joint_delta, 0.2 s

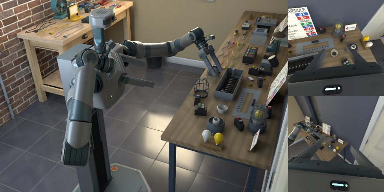R joints 80 60 -6 134 -72 90 48, 422 -246 556, 62 65 -43, 62 -75 -23, 128. L joints 39 65 -12 122 -106 87 31, 600 405 271, 61 -23 -76, -18 -97 14, 90. Torso joints 751. Base. Camera 883 -1273 1155, -36 77 -53, 92 40 -4

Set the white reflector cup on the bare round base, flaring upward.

R500500501500500500500500 L518442407480379542560495 B500500500
